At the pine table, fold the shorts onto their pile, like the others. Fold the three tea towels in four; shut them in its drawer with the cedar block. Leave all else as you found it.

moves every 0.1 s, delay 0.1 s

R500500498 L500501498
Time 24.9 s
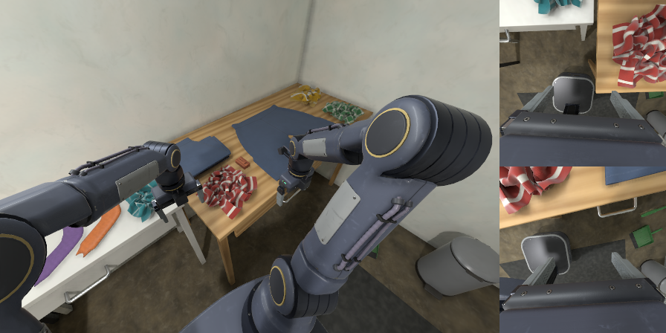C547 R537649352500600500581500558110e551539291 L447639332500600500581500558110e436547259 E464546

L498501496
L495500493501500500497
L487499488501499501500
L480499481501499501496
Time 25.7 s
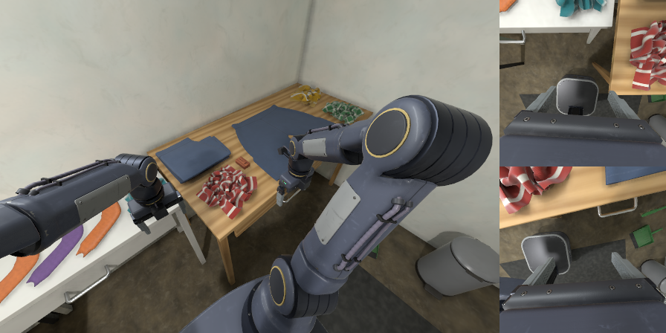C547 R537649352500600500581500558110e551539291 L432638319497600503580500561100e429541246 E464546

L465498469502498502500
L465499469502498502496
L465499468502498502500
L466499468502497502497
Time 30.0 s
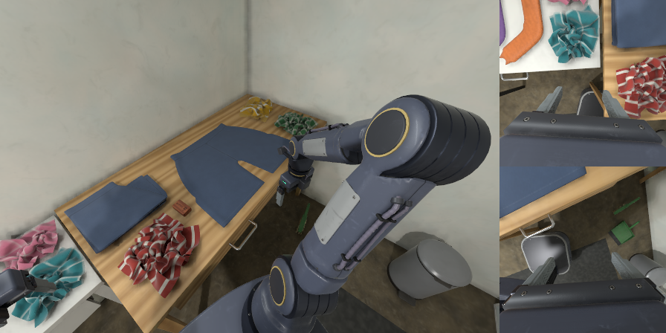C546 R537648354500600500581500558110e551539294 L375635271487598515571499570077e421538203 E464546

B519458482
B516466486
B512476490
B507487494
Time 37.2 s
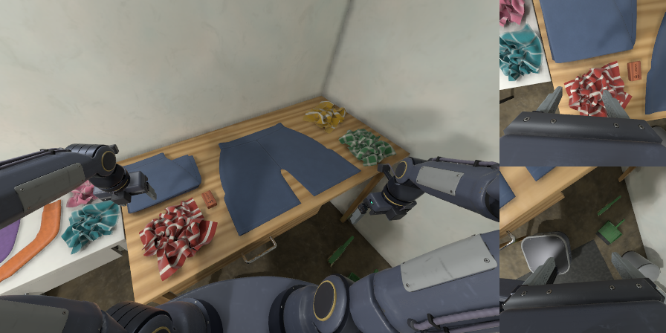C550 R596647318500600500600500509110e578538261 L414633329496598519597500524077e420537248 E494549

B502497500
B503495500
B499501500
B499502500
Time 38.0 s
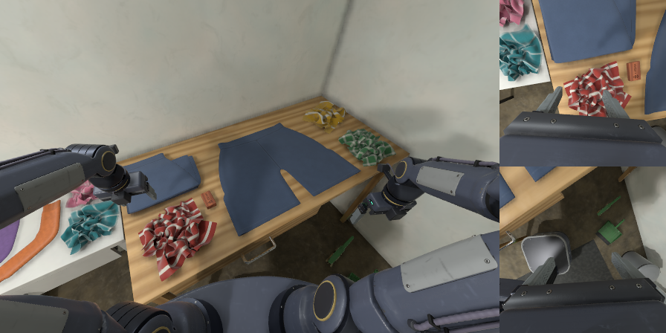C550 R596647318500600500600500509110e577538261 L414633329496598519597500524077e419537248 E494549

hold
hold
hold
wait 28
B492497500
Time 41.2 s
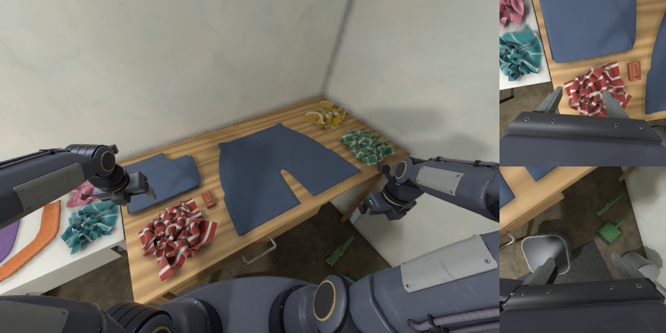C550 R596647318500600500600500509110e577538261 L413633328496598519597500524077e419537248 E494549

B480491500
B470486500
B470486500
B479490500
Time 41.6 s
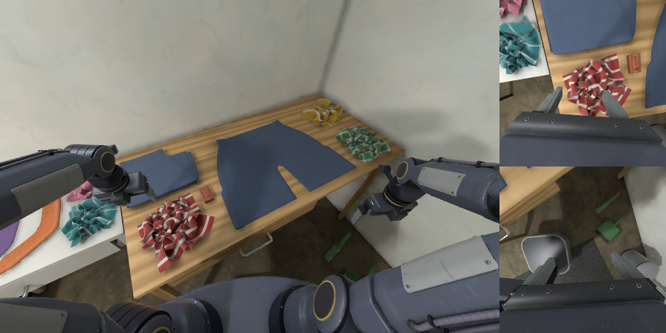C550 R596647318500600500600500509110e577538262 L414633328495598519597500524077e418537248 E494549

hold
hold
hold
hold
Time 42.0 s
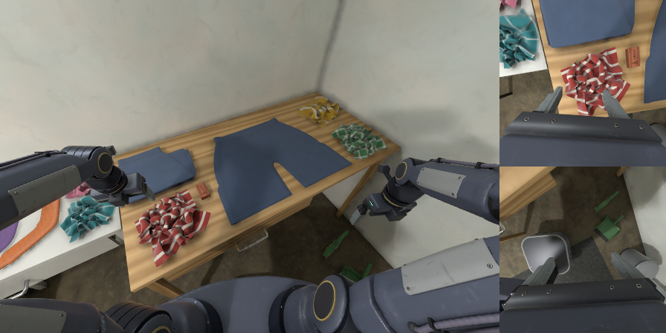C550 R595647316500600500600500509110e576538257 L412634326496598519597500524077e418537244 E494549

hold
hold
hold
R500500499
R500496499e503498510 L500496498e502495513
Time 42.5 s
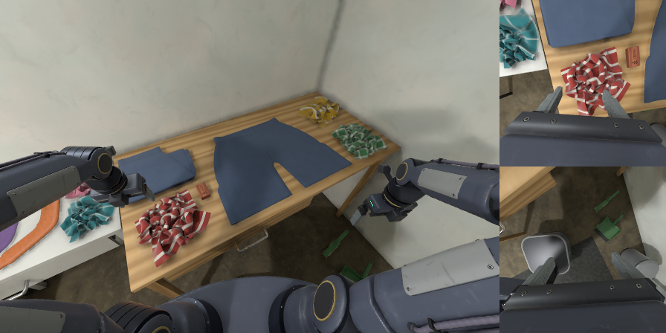C550 R595647316500600500600500509110e576538257 L412633326495598519597500524077e418537243 E494549

R500489499e503490510 L500489498e502488513
R500481498e503483509 L500481499e502480513
R500475498e503480508 L500475499e502477512
R500474498e503479507 L501473499e502477511
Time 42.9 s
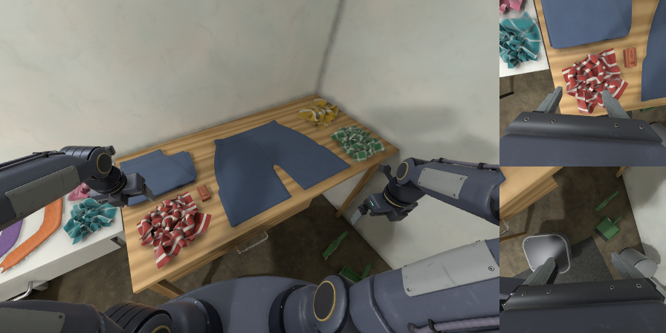C550 R595646316500600500600500509110e575538256 L412633326495598519597500524077e417537243 E494549

R500475499e503479508 L501474498e502477512
R500479499e504480511 L500479498e503477514
R500478499e504480511 L500478499e503477514
R501480499e504480511 L500480498e503478515
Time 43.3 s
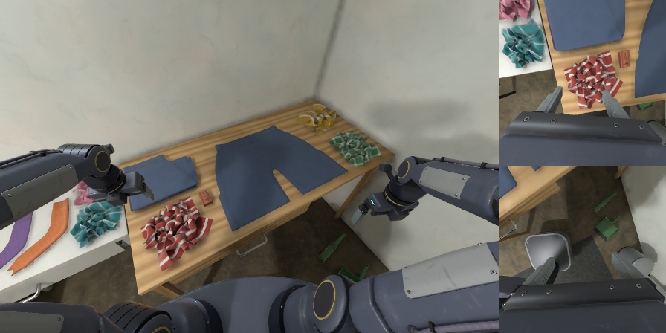C550 R594646316500600500600500509110e575538255 L412632326495598519597500524077e417537242 E494549

R501480498e504480511 L500480498e503478514
R500482499e504480513 L500482498e503477516
R500488499e505484515 L501488498e503480518
R500495499
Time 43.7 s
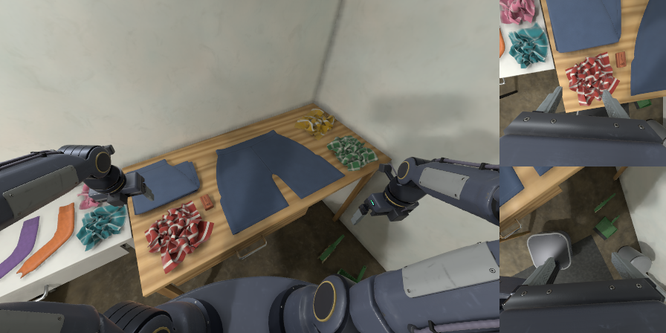C550 R595647316500600500600500509110e575538256 L413633326496598519597500524077e417537243 E494549

L500499499
hold
hold
hold
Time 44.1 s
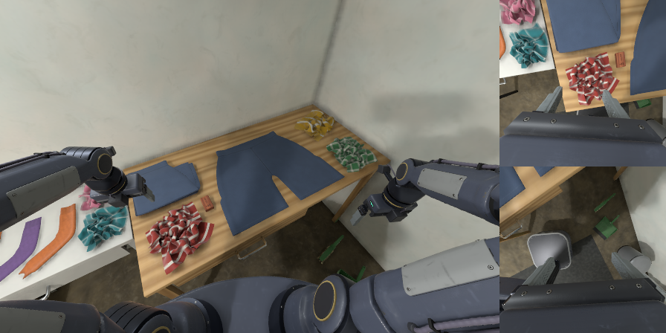C550 R595647316500600500600500509110e575538256 L412633326496598519597500524077e417537243 E494549

B501499500
B510494500
B524486499
B537478499
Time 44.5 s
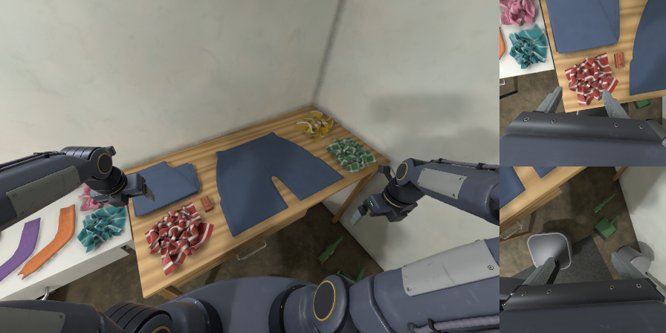C550 R595647317500600500600500509110e577538259 L413633327496598520597499524077e419537246 E494549

B543474499
B543475499
B535479498
B521488499
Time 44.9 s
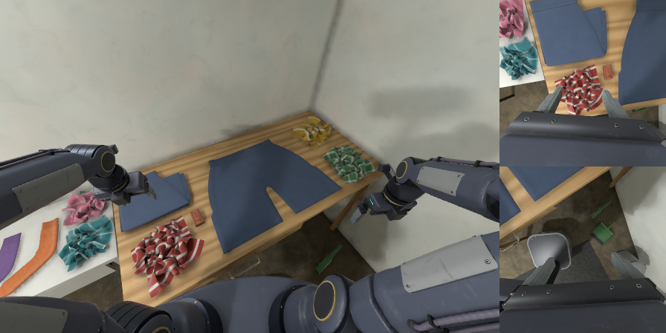C550 R596647318500600500600500509110e577538259 L414634328495598519597500524077e419537245 E494549

R500499495
hold
hold
hold
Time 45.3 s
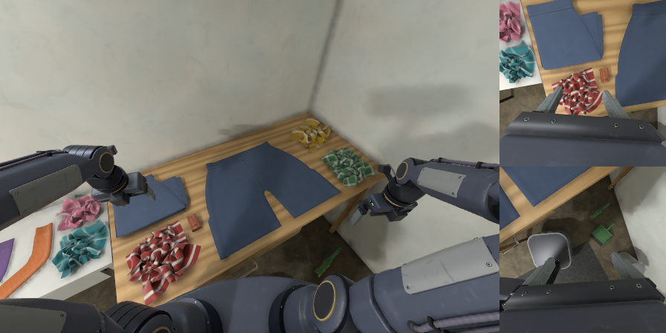C550 R596647318500600500600500509110e578538260 L414633328496598519597499524077e420537247 E494549

hold
hold
hold
R497501500 L503501502
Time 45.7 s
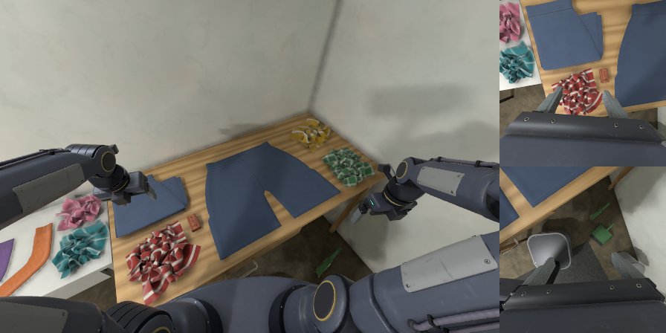C550 R596647318500600500600500509110e578538260 L414633328496598519597500524077e420537247 E494549

R491502503501498500496 L505503508501500501500
R481504508501497500500 L508507517502499501500
R473505511501496501493 L510509523503498501497
R464507513502495501500 L513512529504498501500
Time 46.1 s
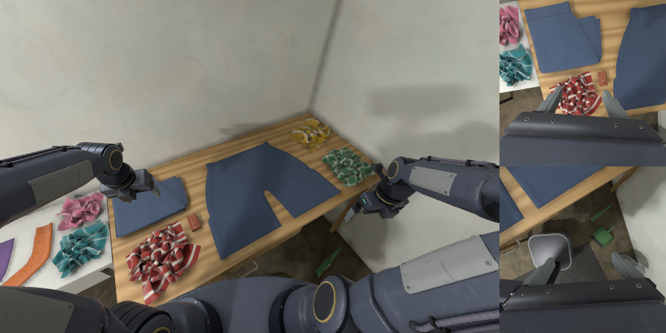C550 R589648321500600501599500513104e578538262 L416636334494598521597500526077e421537254 E494549

R459509513502494501494 L515514533505498501500
R457509513502493501500 L515515535505499502496
R456509513502493501496 L515515535505498502500
R456510511503493501500 L515515535505498502500
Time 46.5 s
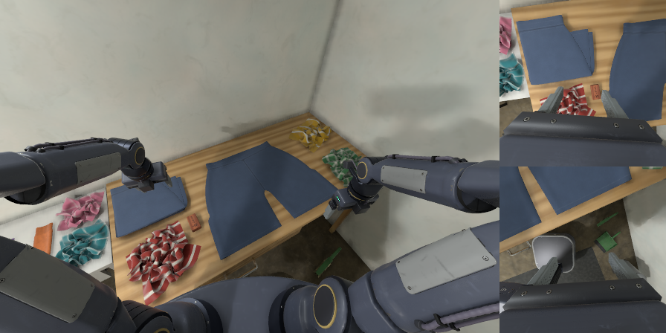C550 R571652327499600503598500522094e578539267 L422642349492596527596501528073e426539269 E494549

R455511510503493501496 L514516535505498501500
R455512508503493502500 L514517534505498501500
R455512507502493502496 L514517534505498502496
R457513505502493501500 L514517534506498502500
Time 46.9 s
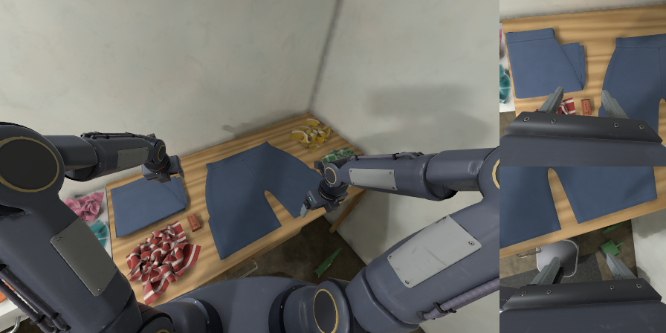C550 R552656331497600507595501531086e577541276 L427649363489594532595500531069e433543283 E494549

R455514503503492501496 L514519535506498502500
R456514500503492501500 L513519534505498502500
R455515498503493502496 L513520534505498502497
R457515496503493502500 L513520534506498502500
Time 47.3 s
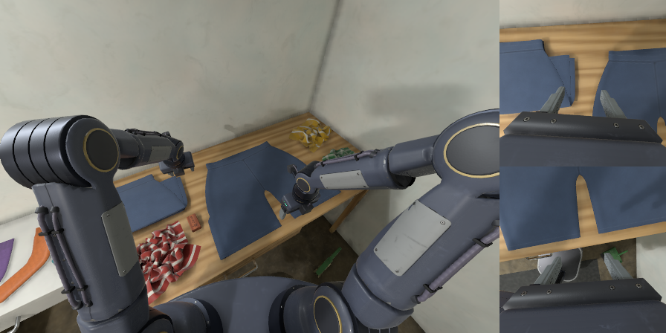C550 R535661332496599510591500541078e572542285 L432656376486591538594501534066e440548293 E494549

R458516493502492501496 L513520534506498501500
R457517489502492501500 L513521534505498501500
R457518487502493501497 L511522533505498502500
R458518486502493502500 L511522531504498502500
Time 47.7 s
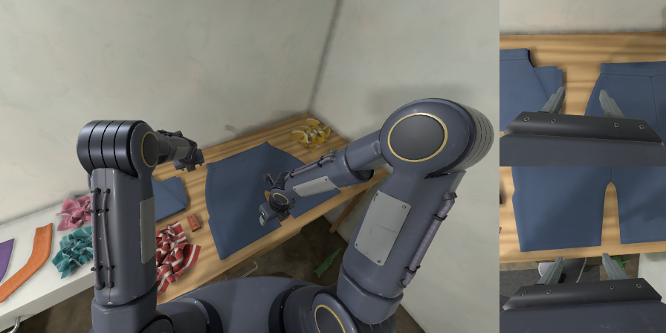C550 R515669328493599512586500551071e556545297 L437666392482588544593500537066e450560307 E494549

R458519485502493502497 L512521530504498502497
R459520485502493502500 L510522529504498502500
R460520485501494501497 L510522527504498502500
R461521484501494501500 L509522526504498501496
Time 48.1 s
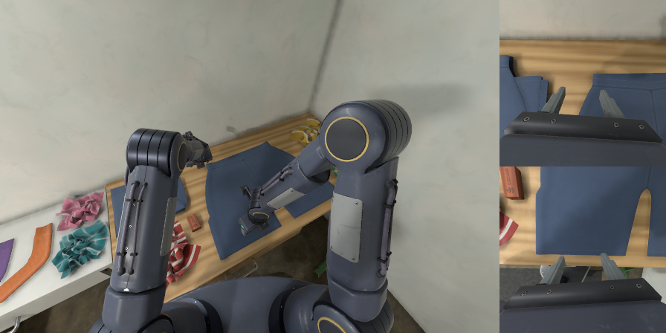C550 R498677323490599513581500559065e535548301 L441675405479585548592500540063e457573316 E494549

R461522483502494502500 L509522526503498501500
R461522481502493502500 L508522525503498501500
R462522481502493501496 L508522523504498502500
R468520482501495501500 L507520520504498502500
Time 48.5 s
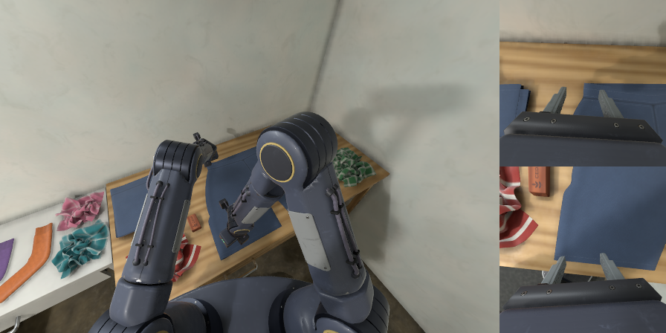C550 R481686316487598515575500566061e512553296 L444685416476583551590500543062e462587322 E494549

R473518484501496501500 L507517517
R481512488501497501500 L505511511502499501500
R488508491 L503507506
R496504495500499501500 L503503502
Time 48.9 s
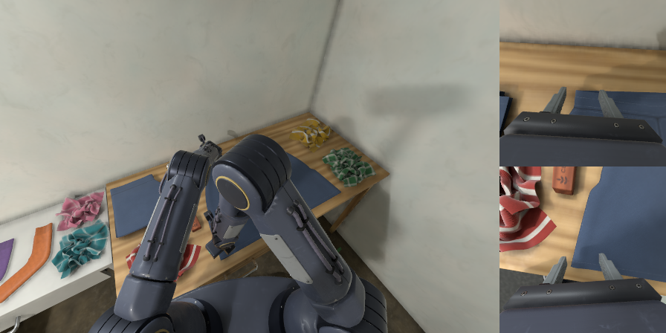C550 R473691312486598515572500569061e501558291 L445690421474581552590500544062e463596325 E494549

hold
hold
hold
hold
hold
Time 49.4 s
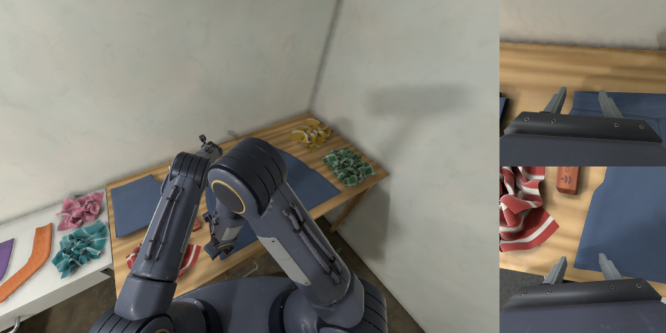C550 R472691311485598515572500570061e500558291 L446691422474581553590500544062e464598325 E494549

R502501498 L501498499
R503501497
hold
R502501498
hold
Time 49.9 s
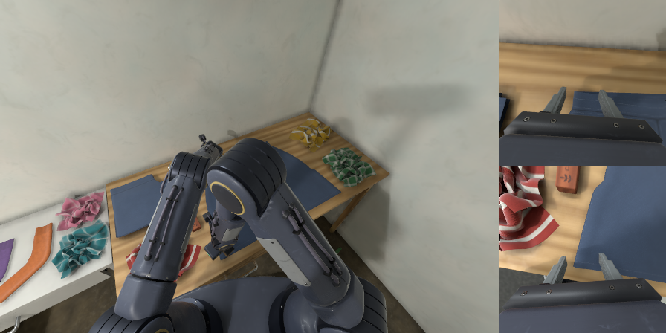C550 R472692311485598515572500570061e499558290 L446690422474581553590500544062e463597325 E494549

hold
R502505498 L502503498
R502510498 L502508497
R502515498 L502514497
R501517498 L501517497
R502516498 L502515497
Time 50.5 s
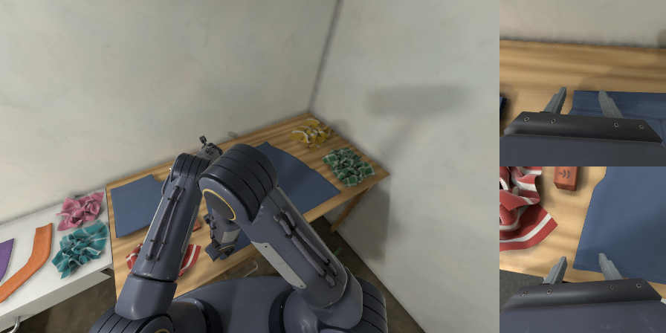C550 R472696311485598515572500570061e493562288 L446694422474581553590500544062e464601326 E494549

R502513498 L502511497
L502506497
L501502498
hold
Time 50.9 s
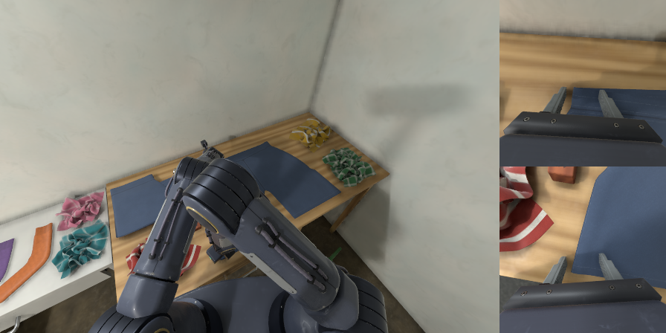C550 R472700311485598515572500570061e490565287 L446698421474581553590500544062e465603326 E494549

hold
R502502498 L501501498
R502503498
R502504498 L501502498
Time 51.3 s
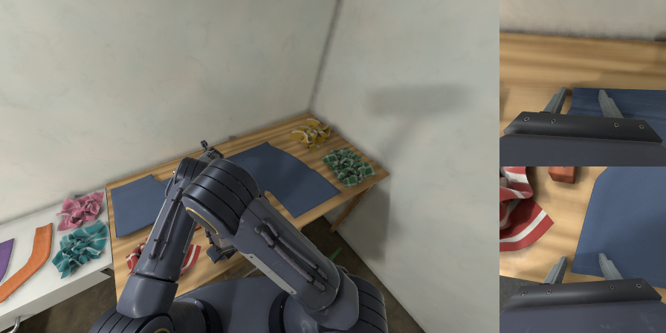C550 R472700311485598515572500570061e490565287 L446699421474581553590500544062e464603326 E494549

R502506498 L501503498
L501504498
R502507498 L501504498
hold
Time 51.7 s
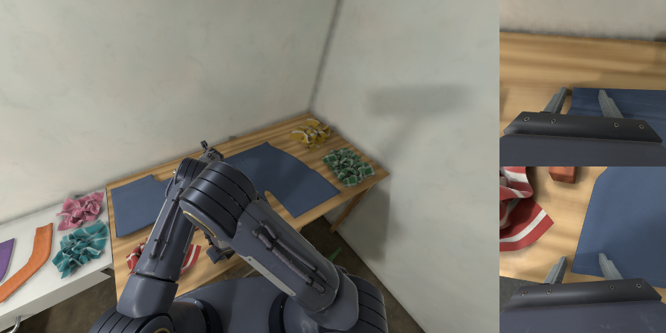C550 R472700311486598516572499570061e489566286 L446699422474581553590500544062e464604327 E494549

hold
R502506498499500501492 L501504498499500500492
hold
hold
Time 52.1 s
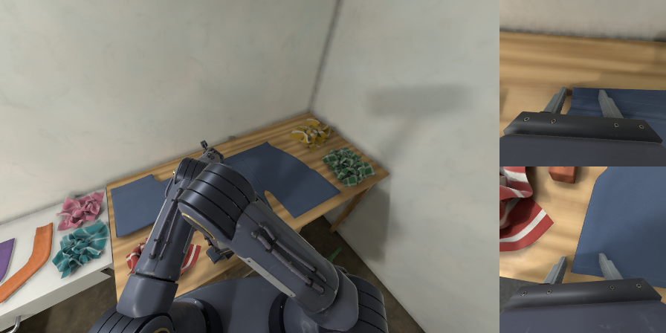C550 R472700311486598516572498570061e488566285 L447699422475581554590499544054e464604327 E494549

hold
hold
hold
R500505497498500501493 L499503497499500501493
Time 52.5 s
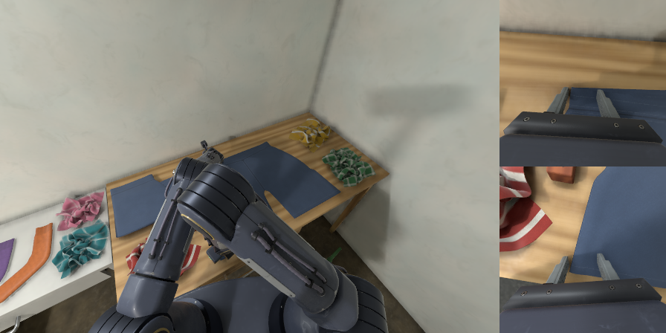C550 R473700312487598517572498570054e488566285 L446699422475581553590499544054e464604327 E494549

hold
hold
hold
R500505496499500502490 L499503497499499501490
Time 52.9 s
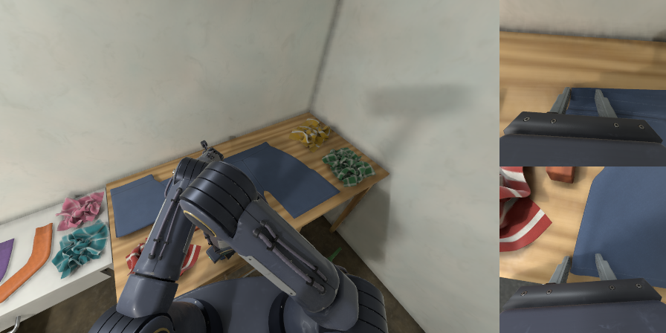C550 R473700311487598516572498570048e489566286 L446699422475581554590499544047e464604326 E494549

R500505496499500502490 L499503497499499501490
R500505496 L499503497499500501503
hold
hold
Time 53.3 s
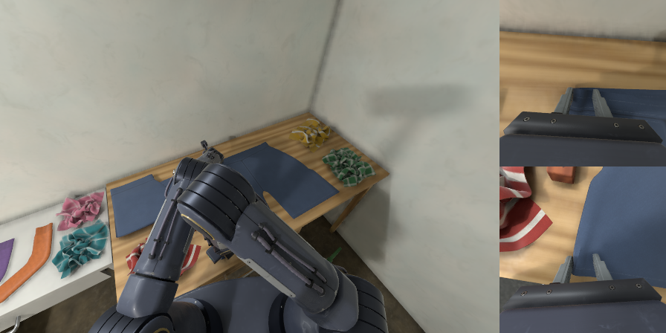C550 R472700311487598517572498570039e488566285 L446699422475581553590499544041e464604326 E494549

hold
R500505497498500501493 L500504497500499501490
L500504497500499501490
L500503497499500501490
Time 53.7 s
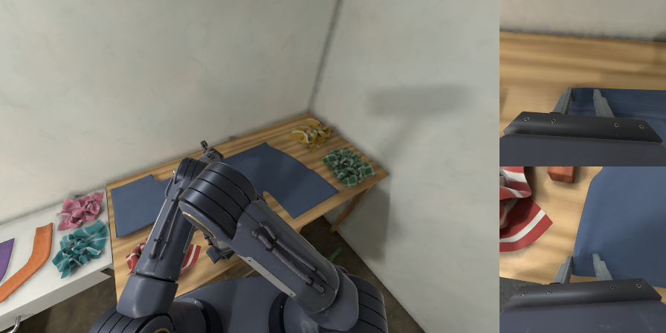C550 R472700312487598516572498569032e489566286 L446699422474580554590499544037e465604326 E494549

L499504497499500501496
hold
hold
R501505497499500501493 L499504497499500501495
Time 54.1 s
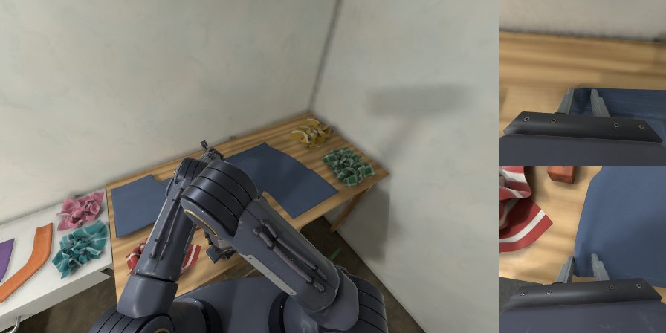C550 R472700311487598516572498570032e489566286 L446699422475580554590499544031e464604326 E494549

hold
hold
hold
hold
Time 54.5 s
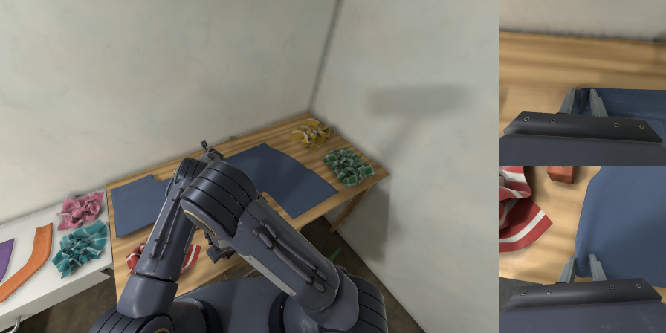C550 R472700312487598516572498570026e489566286 L446699422475580554590499544026e464604326 E494549

hold
R500505496499500501492 L499504497499500501492
hold
hold
R501505497
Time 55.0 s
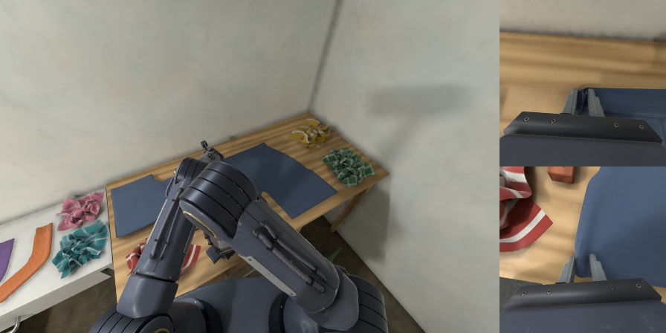C550 R472700311487598516572498569026e489566286 L446699422475580554590499544019e464604326 E494549

hold
hold
R501505497499500501493 L499504497499499500493
hold
